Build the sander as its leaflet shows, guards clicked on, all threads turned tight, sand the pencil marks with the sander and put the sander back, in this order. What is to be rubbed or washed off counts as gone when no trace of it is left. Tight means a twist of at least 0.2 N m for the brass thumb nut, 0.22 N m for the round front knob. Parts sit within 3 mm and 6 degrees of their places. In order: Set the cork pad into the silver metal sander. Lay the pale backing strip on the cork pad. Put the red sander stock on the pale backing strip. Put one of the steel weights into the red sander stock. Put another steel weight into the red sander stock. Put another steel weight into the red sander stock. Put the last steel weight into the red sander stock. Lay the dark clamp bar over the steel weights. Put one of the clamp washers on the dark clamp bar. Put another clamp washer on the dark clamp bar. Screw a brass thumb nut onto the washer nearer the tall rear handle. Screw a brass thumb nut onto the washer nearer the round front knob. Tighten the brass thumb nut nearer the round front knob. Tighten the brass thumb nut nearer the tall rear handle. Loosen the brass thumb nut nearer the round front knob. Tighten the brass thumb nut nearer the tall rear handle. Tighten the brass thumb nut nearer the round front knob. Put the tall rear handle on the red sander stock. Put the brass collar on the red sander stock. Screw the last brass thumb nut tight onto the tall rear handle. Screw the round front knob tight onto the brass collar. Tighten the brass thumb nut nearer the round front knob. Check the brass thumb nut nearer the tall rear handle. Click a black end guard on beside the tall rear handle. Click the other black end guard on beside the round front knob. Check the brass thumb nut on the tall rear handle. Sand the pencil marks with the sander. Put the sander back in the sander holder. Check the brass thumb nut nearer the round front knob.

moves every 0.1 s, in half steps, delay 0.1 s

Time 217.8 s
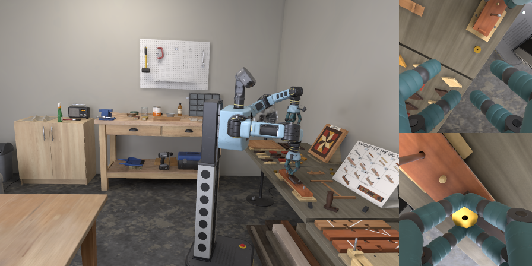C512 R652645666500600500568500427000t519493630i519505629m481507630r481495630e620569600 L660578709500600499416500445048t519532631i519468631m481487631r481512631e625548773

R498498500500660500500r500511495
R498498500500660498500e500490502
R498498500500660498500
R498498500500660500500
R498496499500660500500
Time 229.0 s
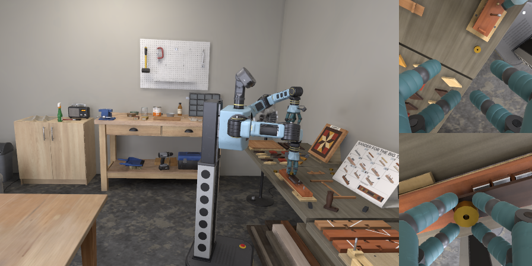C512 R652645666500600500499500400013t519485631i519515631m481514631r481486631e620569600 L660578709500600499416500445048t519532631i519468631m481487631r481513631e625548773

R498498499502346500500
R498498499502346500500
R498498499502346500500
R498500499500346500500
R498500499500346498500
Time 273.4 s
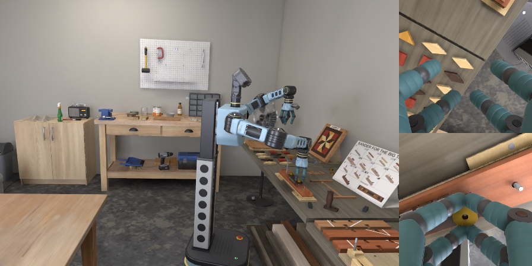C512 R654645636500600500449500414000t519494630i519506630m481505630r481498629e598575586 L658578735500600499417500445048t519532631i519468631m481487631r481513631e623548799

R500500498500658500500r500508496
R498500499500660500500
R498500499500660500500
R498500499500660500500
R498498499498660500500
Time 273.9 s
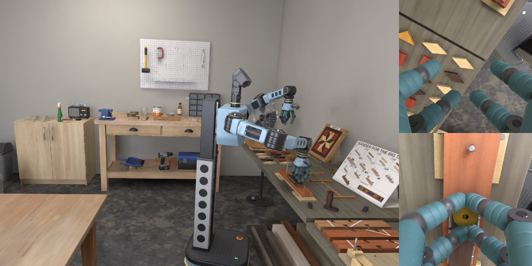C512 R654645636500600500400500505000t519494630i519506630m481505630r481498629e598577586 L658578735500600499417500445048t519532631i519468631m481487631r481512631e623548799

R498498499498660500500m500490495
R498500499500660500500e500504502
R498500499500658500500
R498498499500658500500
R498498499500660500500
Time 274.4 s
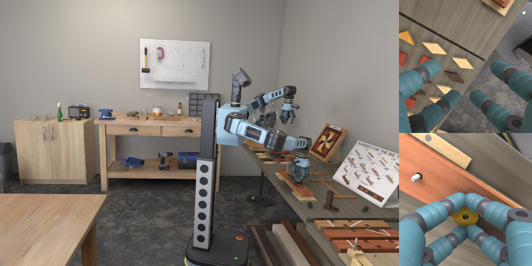C512 R654645636500600500458500591000t519494630i519506630m481505630r481498629e598578586 L658578735500600499417500445048t519532631i519468631m481487631r481512631e623548799

R498498499500660500500
R498500499500652500500
R498498499500610500500
R498500499500564500500
hold
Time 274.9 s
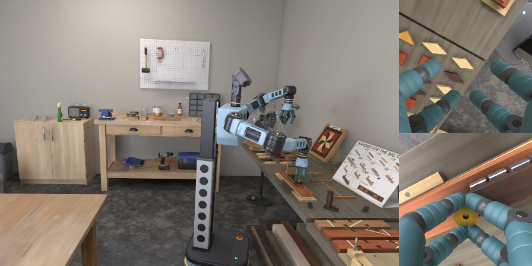C512 R654645636500600500544500590000t519494630i519506630m481506630r481498629e597580586 L658578735500600499417500445048t519532631i519468631m481487631r481513631e623548799

hold
hold
hold
R498498499500486500500t500506497i500491496m500491496r500506497
R498498499500468500500t500500499i500498499m500498498r500499500
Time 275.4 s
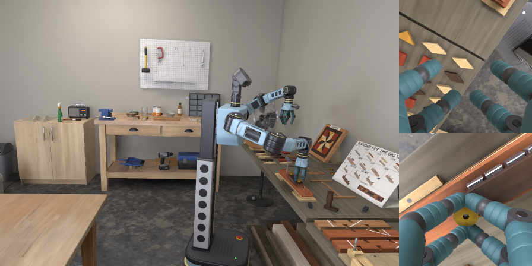C512 R654645636500600500547500588000t519494630i519506630m481506630r481498629e597580586 L658578735500600499417500445048t519532631i519468631m481487631r481512631e623548799

R498498499500428500500t500493501i500506501m500506501r500491502
R498498499500390500500t500491501i500508501m500509501r500488502e504488501
R498498499500360500500i500508501m500511502r500487502
R498500500500348500500m500507501r500493501
R498500500502342500500i500502500m500503500
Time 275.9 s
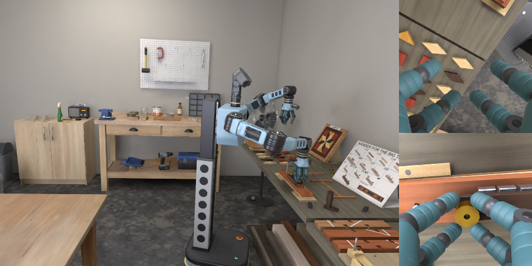C512 R654645636500600500478500598013t519486631i519515631m481514631r481486631e598579586 L658578735500600499417500445048t519532631i519468631m481487631r481512631e623548799

R498500500500342500500
R498498500500340500500
R498498500500340500500
R498498500500340500500e502488500
R498500499500342500500
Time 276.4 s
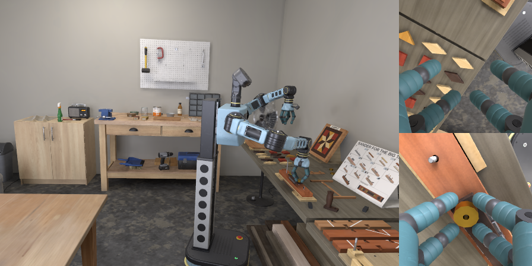C512 R654645636500600500403500526013t519485631i519515631m481515631r481485631e598577586 L658578735500600499417500445048t519532631i519468631m481487631r481512631e623548799

R498498499500342500500
R498498499500342500500
R498498500500340500500
R498500500502340500500
R498500500502340500500
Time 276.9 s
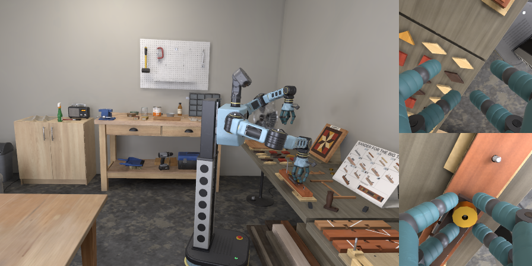C512 R654645636500600500432499426013t519485631i519515631m481515631r481485631e598576586 L658578735500600499417500445048t519532631i519468631m481487631r481512631e623548799

R498498499502342500500e505490503
R498498499500342500500
R498498499500342500500
R498500500500340500500
R498498500500340500500
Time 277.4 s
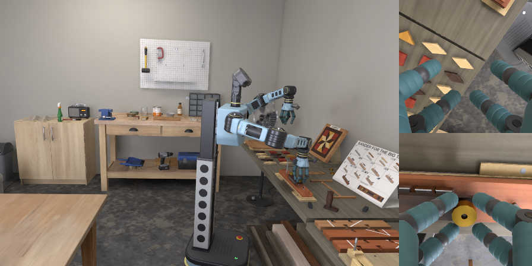C512 R654645636500600500534500406013t519485631i519515631m481515631r481485631e599574586 L658578735500600499417500445048t519532631i519468631m481487631r481512631e623548799

R498498500502340500500
R498498499502340500500
R498500499500340500500
R498500499500342500500e505488503
R498500500500342500500
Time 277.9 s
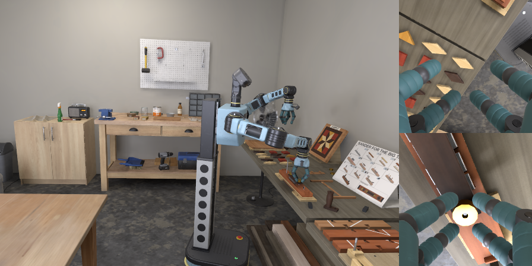C512 R654645636500600500599500487013t519485631i519515631m481515631r481485631e599573586 L658578735500600499417500445048t519532631i519468631m481487631r481513631e623548799

R498500500500350500500
R498498500500388500500
hold
hold
hold
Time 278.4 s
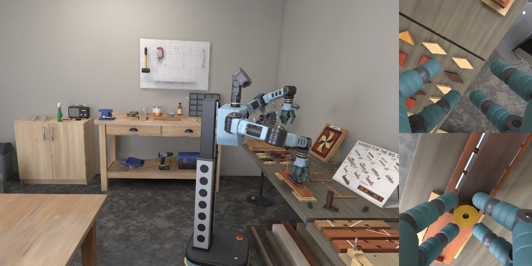C512 R654645636500600500584500554013t519485631i519515631m481515631r481485631e599572586 L658578735500600499417500445048t519532631i519468631m481487631r481512631e623548799

hold
hold
R498500499500514500500t500505500i500495500m500496500r500505500
R498500499500532500500
R498500499500572500500t500506500r500505500
R500498500500610500500t500506500i500495500m500496500r500505500
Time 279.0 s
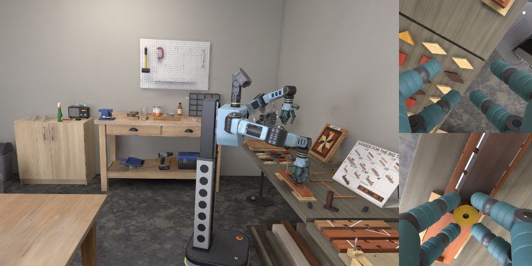C512 R654645636500600500589500546006t519489631i519511631m481512631r481489631e599572586 L658578735500600499417500445048t519532631i519468631m481487631r481512631e623548799

R498500500500640500500t500506500i500495500m500496500r500505500
R498500500500652500500t500503500i500495500m500496500r500505500
R500500498500658500500t500500499i500496500m500496500r500504500
R500500498500658500500t499503498i500498499m500499499r500502499
R500500498500658498500t499507497i500494497m500494497r500507497e498502499
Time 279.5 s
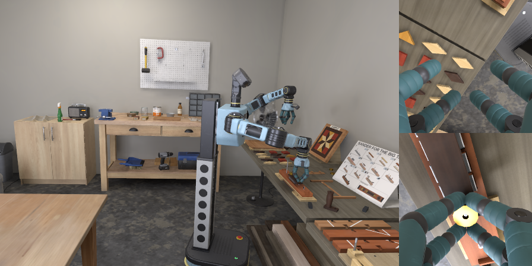C512 R654645636500600500589500455000t519492632i519506631m481509631r481493632e599574586 L658578735500600499417500445048t519532631i519468631m481487631r481512631e623548799

R498500499500658498500t500511496i500489495m500489495r500512494
R498500499500660498500t500511495i500488493m500488494r500513493
R498498499500660500500i500488494
R500498498500660500500
R500498498500658500500
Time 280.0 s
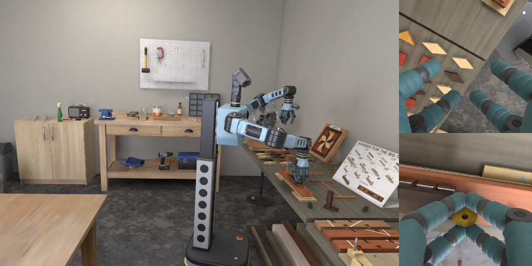C512 R654645636500600500501500400000t519496630i519505630m481506630r481495630e598575586 L658578735500600499417500445048t519532631i519468631m481487631r481513631e623548799

R500498500500658500500e503504503
R500498500500660500500
R500498500500660500500
R500498498500660500500
R500498498498658500500
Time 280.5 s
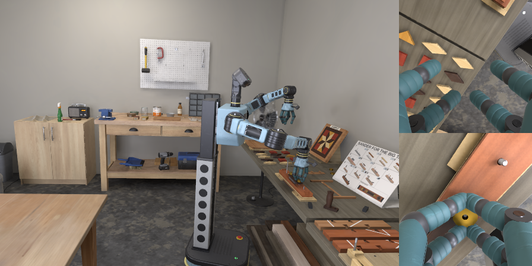C512 R654645636500600500412500452000t519497629i519504630m481507630r481495630e598576586 L658578735500600499417500445048t519532631i519468631m481487631r481513631e623548799

R498498499498658500500e503504503
R498498499498660500500
R498500499500660500500
R498500499500660500500
R498498499500658500500r500508496
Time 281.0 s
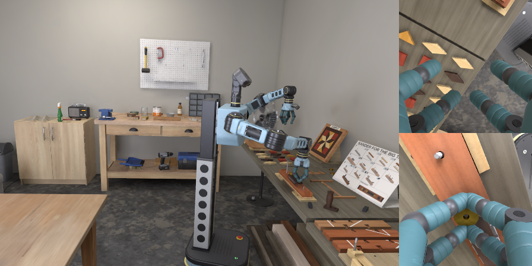C512 R655645636500600500417500556000t519498629i519504630m481505629r481498629e598578586 L658578735500600499417500445048t519532631i519468631m481487631r481512631e623548799

R498498500500658500500m500491496
R498498500500660500500e500508502
R498500500500660500500
R498500500500652500500
R498500500500610500500t499507497
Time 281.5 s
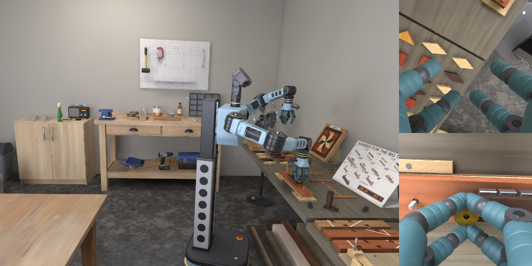C512 R654645636500600500511500599000t519497630i519504630m481505629r481498629e597580586 L658578735500600499417500445048t519532631i519468631m481487631r481512631e623548799

R500498500500564500500
hold
hold
hold
hold
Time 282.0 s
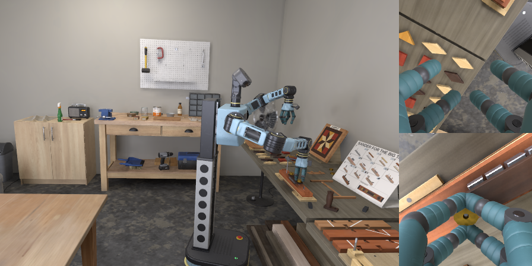C512 R654645636500600500547500588000t519497630i519504630m481505629r481498629e597580586 L657578735500600499417500445048t519532631i519468631m481487631r481513631e623548799

Rt499505498i500493496m500494497r500505497
Rt499494500i500504499m500505500r500494500
Rt500482501i500516501m500516502r500482502
Rt500480501i500521502m500520502r500477502
R498498499t500480501i500522502m500519502r500479502
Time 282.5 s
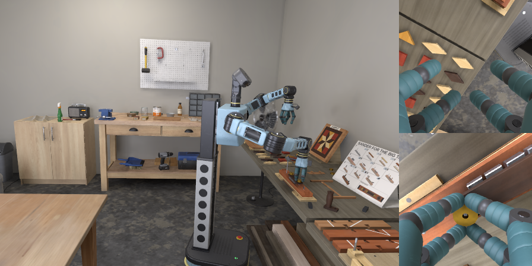C512 R655645636500600500547500588015t519483631i519515631m481515630r481486630e597580586 L658578735500600499417500445048t519532631i519468631m481487631r481513631e623548799

Rt500491500i500512501m500510501r500489501
Ri500504500m500504500
hold
Rt500501500
hold
R502498500500476500500
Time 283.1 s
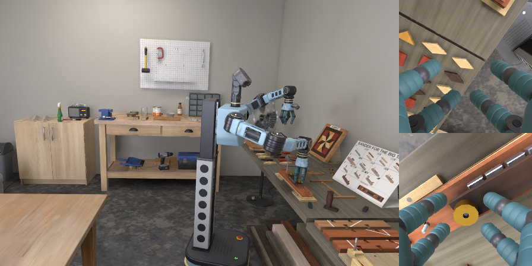C512 R654645636500600500547500588035t519475631i519526631m481525631r481475631e597580586 L658578735500600499417500445048t519532631i519468631m481487631r481513631e623548799

R510498498500434500500
R515498501500392498500e513488509
R518500506500368498500
R516500515500358498500
R511498520500356500500
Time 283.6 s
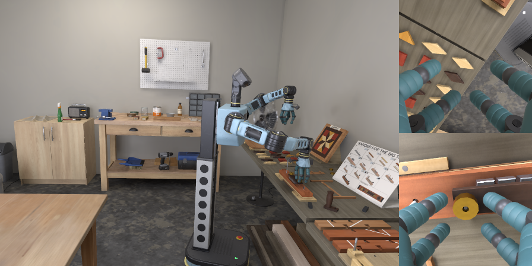C512 R657645637500600500484500599034t519475631i519526631m481525631r481475631e599579588 L658578735500600499417500445048t519532631i519468631m481487631r481513631e623548799

R501498520500354500500
R490498519500354500500
R483498515500354500500
R478498512500354500500
R477500506500354500500
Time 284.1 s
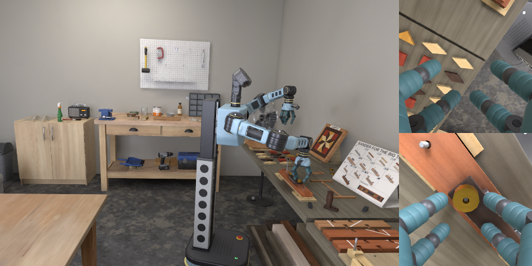C512 R656645640500600500408500540034t519475631i519526631m481525631r481475631e601578589 L658578735500600499417500445048t519532631i519468631m481487631r481512631e623548799

R476500502500354500500e494490491
R474500496500354500500e491486488
R476498494500354500500
R476500487500354500500
R482504484500354500500
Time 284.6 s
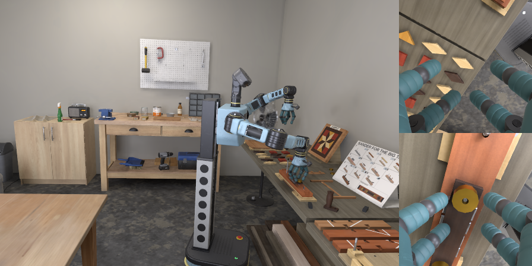C512 R652645640500600500417500444034t519475631i519526631m481525631r481475631e599576587 L658578735500600499417500445048t519532631i519468631m481487631r481512631e623548799

R484508485500378500500
R491506490500422500500
hold
hold
R498500499500496500500
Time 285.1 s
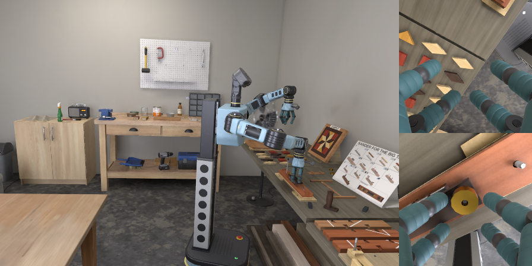C512 R650646638500600500458500409034t519475631i519526631m481525631r481475631e597575585 L658578735500600499417500445048t519532631i519468631m481487631r481512631e623548799

hold
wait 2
Rr500501499
Rt500505500i500495500m500495500r500506500
hold
Rt500505500i500495500
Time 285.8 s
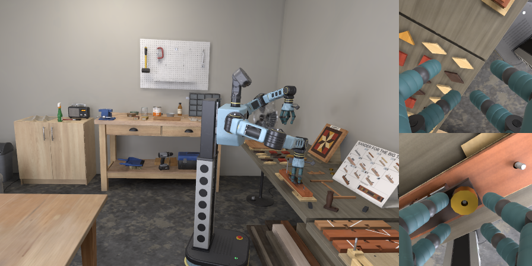C512 R650646638500600500458500409028t519478631i519523631m481522631r481478631e597575585 L658578735500600499417500445048t519532631i519468631m481487631r481512631e623548799

Rt500505500i500495500m500495500r500505500
Rt500499500i500495500m500495500r500506500
Rt500499500i500497500m500495500
Ri500500499m500495500r500505500
Rm500495500r500505500
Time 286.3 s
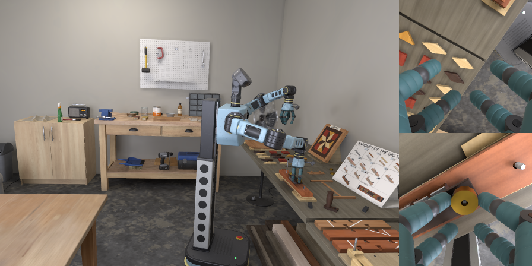C512 R650646638500600500458500409025t519478631i519519632m481516631r481485631e597575585 L658578735500600499417500445048t519532631i519468631m481487631r481513631e623548799

Rm500495500r500505500
Rm500495500r500505500
Rm500495500r500505500
Rm500495500r500505500
Ri500501500m500495500r500505500
